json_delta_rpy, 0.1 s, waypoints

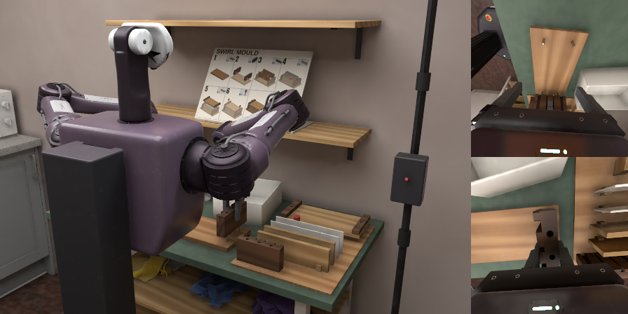R 491 0 955, 0 0 -100, -4 -100 0, 31. L 482 213 1024, -1 -43 -90, 100 -4 1, 110. Base. Camera -697 -659 1588, 84 45 -30, 48 -88 0

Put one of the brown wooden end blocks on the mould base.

{"right": {"position": {"x": -0.6, "y": -0.4, "z": -6.9}, "rotation": {"roll": 0.0, "pitch": -0.1, "yaw": -0.5}, "grip": 0.00}, "left": {"position": {"x": 0.0, "y": -0.3, "z": 0.1}, "rotation": {"roll": -0.1, "pitch": 0.1, "yaw": 0.5}}}
